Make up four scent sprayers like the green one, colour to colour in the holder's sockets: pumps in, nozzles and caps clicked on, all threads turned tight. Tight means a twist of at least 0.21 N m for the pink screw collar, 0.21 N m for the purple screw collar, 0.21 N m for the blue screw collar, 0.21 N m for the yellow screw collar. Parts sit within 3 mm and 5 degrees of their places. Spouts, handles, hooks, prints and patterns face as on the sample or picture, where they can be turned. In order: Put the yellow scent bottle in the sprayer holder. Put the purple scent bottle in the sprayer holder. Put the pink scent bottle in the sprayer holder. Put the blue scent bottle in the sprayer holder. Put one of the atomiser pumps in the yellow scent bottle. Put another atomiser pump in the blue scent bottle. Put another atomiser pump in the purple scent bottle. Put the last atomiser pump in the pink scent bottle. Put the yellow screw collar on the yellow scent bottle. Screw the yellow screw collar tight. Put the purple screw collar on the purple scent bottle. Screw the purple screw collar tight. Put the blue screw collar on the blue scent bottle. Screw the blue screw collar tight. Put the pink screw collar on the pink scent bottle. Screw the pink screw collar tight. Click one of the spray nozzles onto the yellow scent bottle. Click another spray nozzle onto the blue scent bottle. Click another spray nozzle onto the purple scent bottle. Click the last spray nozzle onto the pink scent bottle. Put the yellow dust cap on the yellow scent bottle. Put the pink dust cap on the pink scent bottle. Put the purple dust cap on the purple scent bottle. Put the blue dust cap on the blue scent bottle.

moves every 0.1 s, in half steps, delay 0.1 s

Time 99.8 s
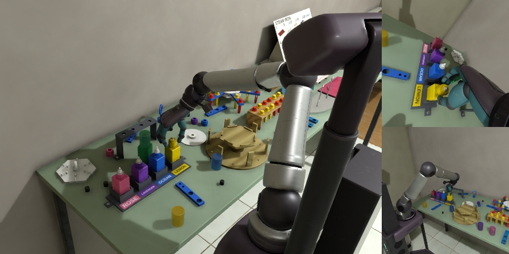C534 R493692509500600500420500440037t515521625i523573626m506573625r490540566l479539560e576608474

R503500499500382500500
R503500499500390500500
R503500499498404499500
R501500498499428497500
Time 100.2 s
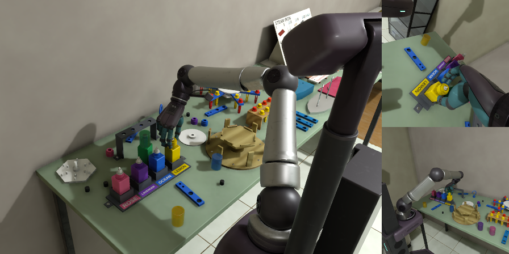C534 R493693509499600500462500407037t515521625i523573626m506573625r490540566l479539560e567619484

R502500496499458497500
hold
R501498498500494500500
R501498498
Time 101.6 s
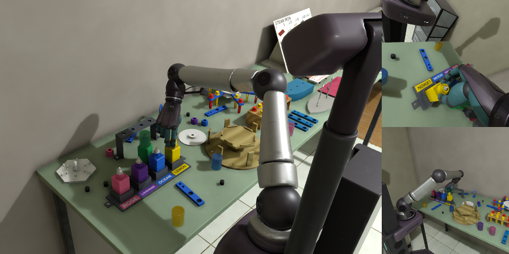C534 R493692509500600500478500402025t515525625i524565626m506565626r490540566l479539560e563621486

R501498498501528498500t501509498i499495499m500497499r500500499l500500499
R503498499503554499500t501517496i499492498m500496498r500500497l500500497
R501498498502578501500t502515496m500495498l501500497
R501498498502598501500t502514497m500494498r500500497
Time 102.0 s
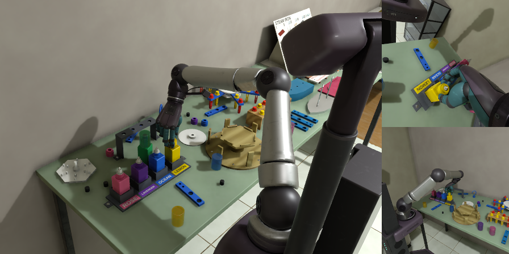C534 R493692509501600501449501414023t514527624i524565626m506565625r490540563l479539557e568617483

R501500498499610502500t503514497i499492498r500500497l501501497
R501500498500616500500t503516496i499491497m499493497
R503500499500618500500t503518495i498490497m499492497r500500497
R501500498500620500500r500500497l500500498
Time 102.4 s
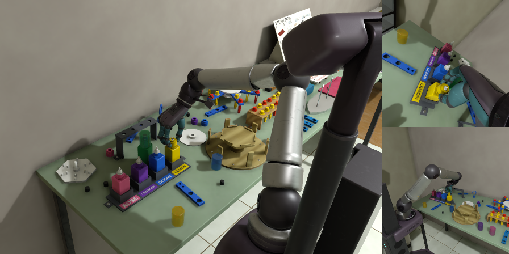C534 R493693509501600500411501453022t514527624i524564626m506565625r490540561l479540555e576606472

R503500499502620501500l500500498
R503500499502620501500r500501497l500500498
R503500499502618501500
R503500499502610501500
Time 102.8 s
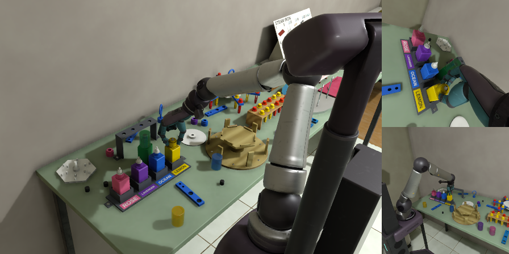C534 R493693509501600499402501519022t514527624i524564626m506564625r491541557l479540552e573594455

R503500499502602501500t504519495r499501499l500501499
R501500498502592501500
R501498498502582501500e424474423
R501498498502574501500i499490497r500502499l500501499
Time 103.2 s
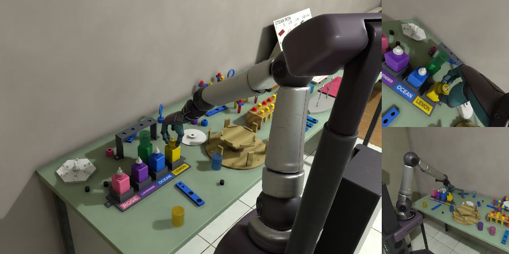C534 R493693509500600499429501571022t515527625i524565626m506564625r490541557l478541552e561587440

R501500498502568501500e433490442
R501500498501568498500e435496449
R501498498501568498500
R500500500501570498500
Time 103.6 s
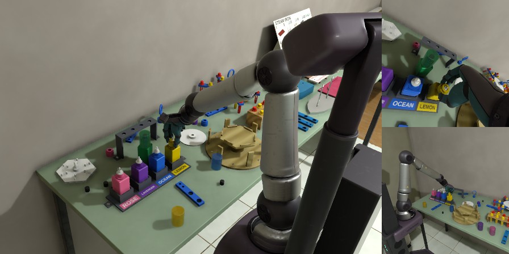C534 R493693509499600498461501592022t515527625i524565626m506564625r490543556l478542551e551586432

R500500500501578498500
R502500501502592496500
R502498501502606496500
R502498501502614494500
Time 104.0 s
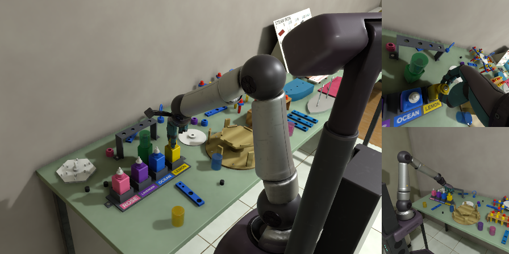C534 R493693509498600498503502600022t515527625i524565626m506564625r490543556l478542551e540588427

R500498500502618496500
R500498500502620496500
R501498498502620496500
R501500498502620496500
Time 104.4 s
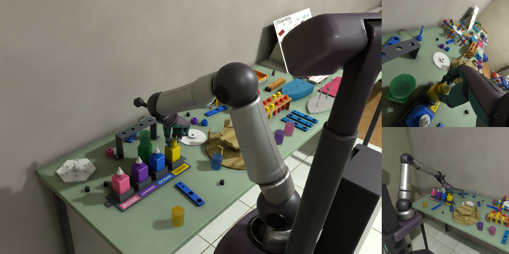C534 R493693510498600500564501577022t515527625i524565626m506564625r490543556l478542551e525594428

R500500496499618497500
R499500497499618497500
R501500498499610497500
R501500498499594497500
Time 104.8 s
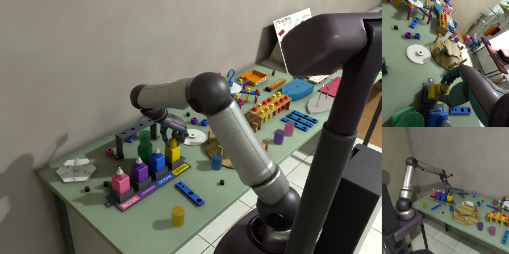C534 R493693510499600501599501515022t515527625i524565626m506564625r490543556l478542551e513604434

R501500498496568498500
R501498498498540499500
hold
hold
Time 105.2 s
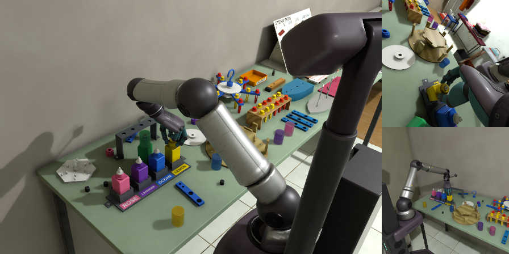C534 R493693509500600501600500491022t515527625i524565626m506564625r490543556l478542551e509609439

hold
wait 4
R504498502
hold
hold
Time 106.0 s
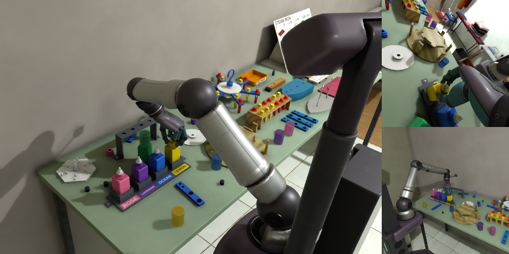C534 R493693509500600501600500491022t515527625i524565626m506564625r490543556l478542551e509609439

R502500501500498500500t501509498i499494499m500496499
Rt501500500i500499500m500499500
R503500499500496500500t500498500i500502500m500502500
Rt500496500i500504500m500504500
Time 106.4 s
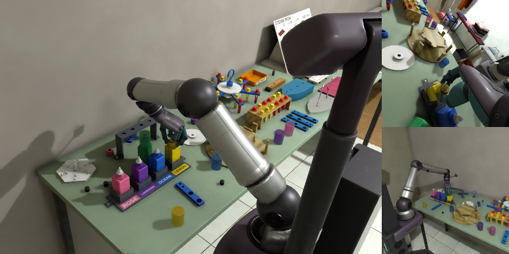C534 R493693510500600501600500492025t515525625i524565626m506565625r490543556l478542551e509609439

R503498499500488500500t500494500i500509500m500509500r500499502l500499501
R503498499500474500500r500497503l501497503
R503498499499446502500t500497500i499504500m500504500r500498506l501498505
R503498499500422500500r500499504e539456464
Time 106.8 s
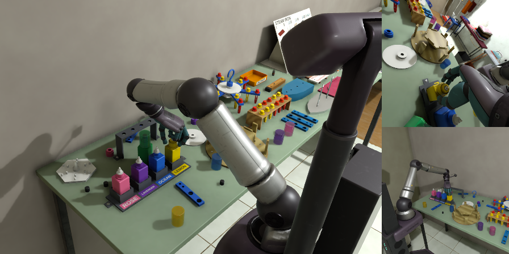C534 R493693510500600500600500505039t515520625i524574626m506573625r490540559l479539553e510607437

R503498499500402500500t500501500r500500503l500500503
R502498501500390500500m501500500r500500502l500501503
R502498501500384500500r500500502
R501498498500382500500r500500502l500500502
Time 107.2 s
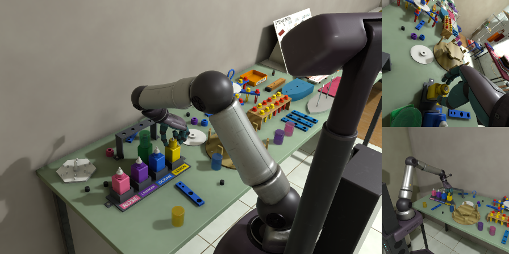C534 R493693510499600500581501559037t515521625i523573626m506573625r490541563l478540557e520598430

R501498498500382500500r500500502
R501500498500382500500r500500502
R501500498500382500500r500500502l501500501
R503500499502384501500
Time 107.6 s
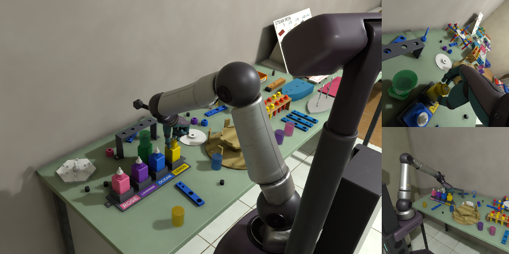C534 R493693510500600499527501596037t515521625i523573626m507573625r490541565l478539559e533590426

R503498497501394503500
R503498499501406503500
R503496499501416503500
R502496501501422503500
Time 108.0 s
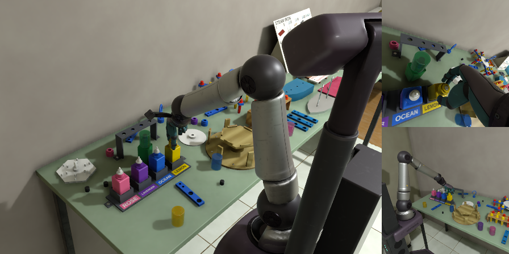C534 R493693509500600499466501594037t515521625i523573626m507573625r490541566l479539559e545587429

R504496502502428501500e566498545
R503496503502430501500
R504498502500430500500e566506555
R502498501499428502500e566512560
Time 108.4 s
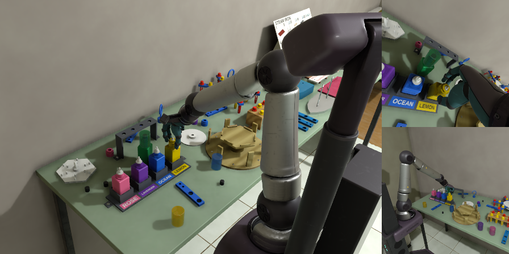C534 R493693509501600499436501577037t515521625i523573626m507573625r490541566l479539559e556587437

R500496500499426502500
R500496500501418503500
R500496500501404503500
R502496501500392504500
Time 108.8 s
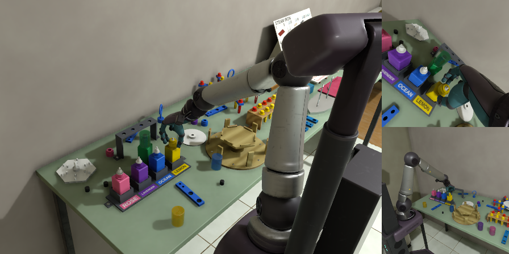C534 R493693509502600499409502542037t515521625i523573626m507573625r490541566l479539559e567590448

R502496501498384504500
R504496500499380502500
R504498500499380502500
R504500500499380502500
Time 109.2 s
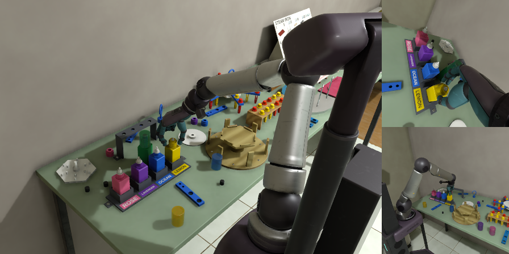C534 R493693509501600500405501470037t515521625i523573626m507573625r490541566l479539559e575601465

R503500499499382502500
R503500499500382500500
R503500499500382500500
R503500499500388500500
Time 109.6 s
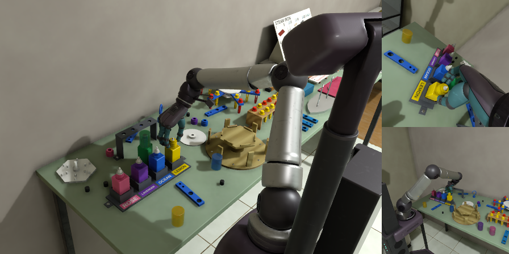C534 R493693510500600501437500423037t515521625i523573626m507573625r490541566l479539559e571613479

R503500499499404497500
R502500496499428497500
R502498496499458497500
hold
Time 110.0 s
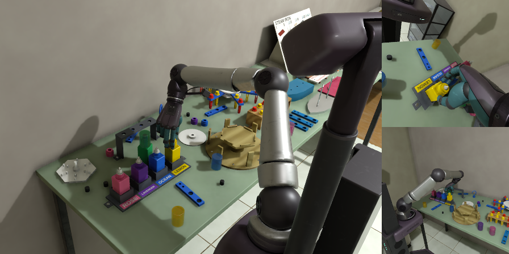C534 R493693509500600500478500402037t515521625i523573626m507573625r490541566l479539559e563620485

hold
hold
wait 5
R499500497
hold
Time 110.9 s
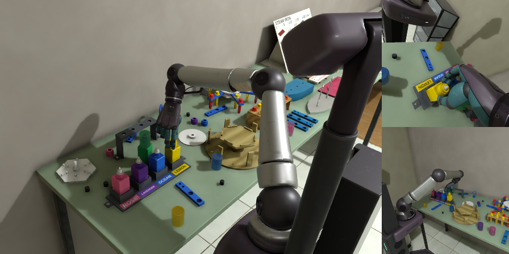C534 R493693509501600500479500402037t515521625i523573626m507573625r490541566l479539559e562621485

hold
hold
R502498496502502501500t500506500i500493500m500495500
hold
Rt500506500i500492500m500495500
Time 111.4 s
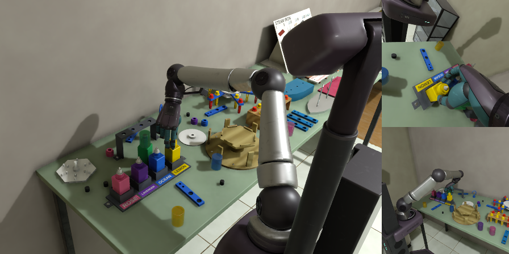C534 R493693509500600500479501402029t515525625i524568626m507570625r490541566l479539559e562620485

R501498498500502500500t500506499i500492499m500495500
Rt500501499i500498499m500495500
R501498498500504500500m500495500
R501498498500514500500t501508498i499494499m500498499
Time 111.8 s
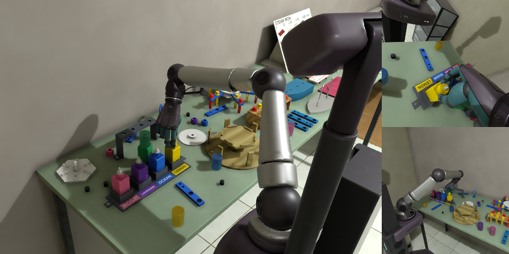C534 R493693509500600500478500403026t515524625i524566626m507565626r490541566l479539559e563620485

R502498496499528502500t502522494i499488497m499493497r500500498l500500498
R502500496501556503500t503534488i498483495m499488494r500500497
R503498499502584501500t504536486i497481493m499485493l500500497
R501498498500606500500r500500497
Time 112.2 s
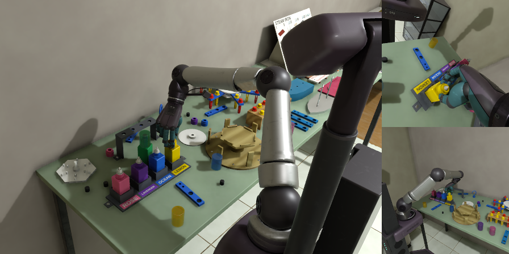C534 R493693509500600501447501415021t512528624i524563626m506565625r490540563l479540557e568616482

R501498498500618500500t507533487m499484493r500500497l501501498
R501500498500624500500t509533487l501501498
R503500499502626501500r500500497l501501498
R503500499502626501500
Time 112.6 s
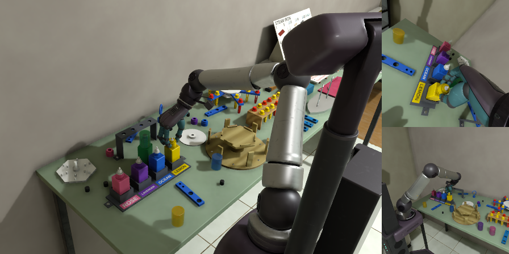C534 R493693509501600500409501459021t512528624i524563626m505565625r490541560l479541555e575604470

R503500499502626501500t508534486r500501497l500500498
R503500499502626501500
R502500501502622501500r499501498l500500498
R503500499502610501500
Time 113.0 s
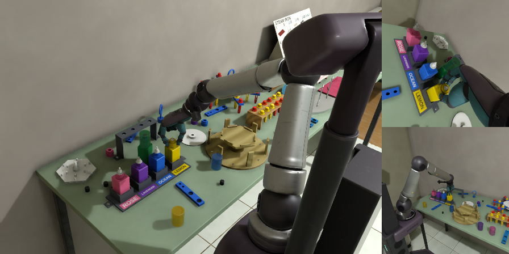C534 R493693509501600499407502536021t513528624i524563626m505565625r490541557l479541552e570592452

R503500499502594501500
R501500498502582501500t508534486r500501499l500501499
R501500498502574501500e427482431
R501498498502570501500
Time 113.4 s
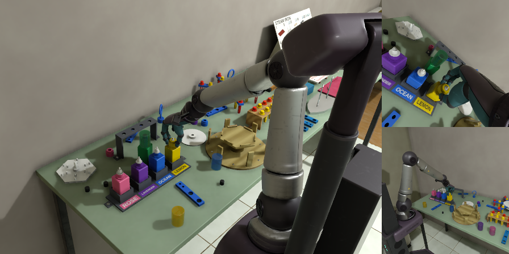C534 R493693509501600499430501571021t514528624i524564626m505565625r490542556l478542551e558587438

R501498498500566500500e435494447
R501498498501566498500e437500452
R501500498501570498500
R502500501502578496500
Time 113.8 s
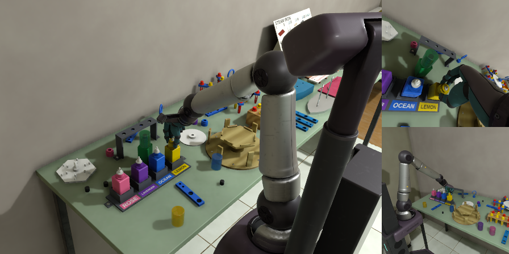C534 R493693509499600499466501594021t514528624i524564626m505564625r490542556l478542551e548586430

R502498501502584496500
R502498501502596496500
R502498501502604496500
R500498500502598496500
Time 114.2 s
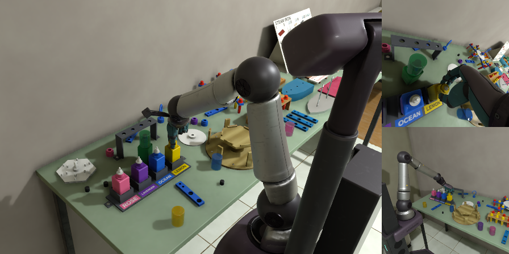C534 R493693509499600499510502599021t514528624i524564626m505564625r490542556l478542551e536589425

R501498498502582496500
R501498498502564496500
R501500498501552498500
R503500499501546498500i497481493r500501499
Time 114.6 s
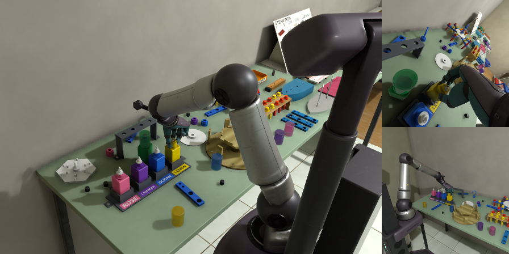C534 R493693509500600500550500587021t514528624i524564626m505564625r490542556l478542551e527593425

R503500499500544500500
R503498499498542499500
R502498501498542499500
R502498501498542499500
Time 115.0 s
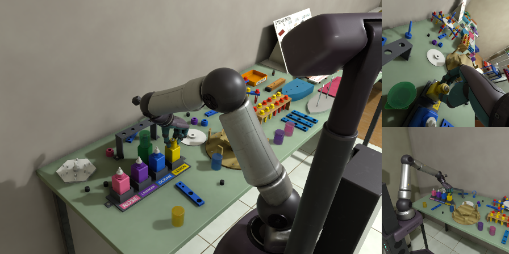C534 R493693509500600500571500570021t514528624i525563626m505564625r490543556l478542551e521596426

R503500499500542500500
R503500499500542500500
R503500499500542500500
R503500499500542500500
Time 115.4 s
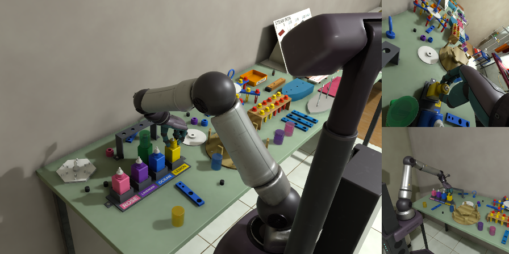C534 R493694509500600500584500554021t513528624i525563626m505564625r490543556l478542551e516599428

R501500498499542502500
R501500498499542502500t510534486i496481492m500485493
R503500499499542502500
R503500499498542499500t513534486
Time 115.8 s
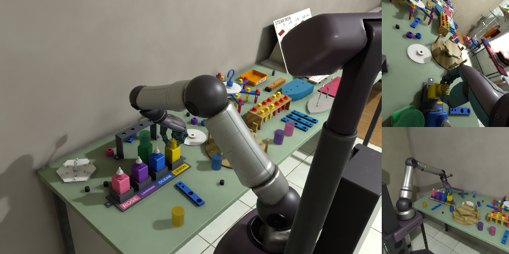C534 R493694509500600500594500533020t510529624i526562625m506565625r490543556l478542551e512603431

R503498499498542499500
R501498498500536500500
R501498498500528500500t516534486i495482493m499484493
R501500498499520502500
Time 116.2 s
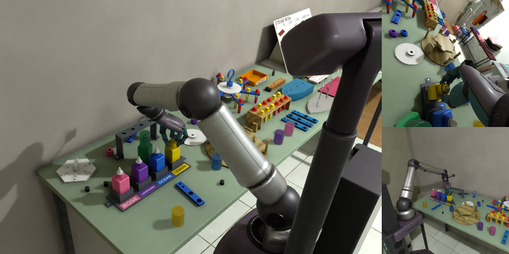C534 R493694509500600500599500514019t508529624i526561625m506566625r490543556l478542551e509606434

R503498499500498500500
Rt518534486
hold
Rt519534485m499483492
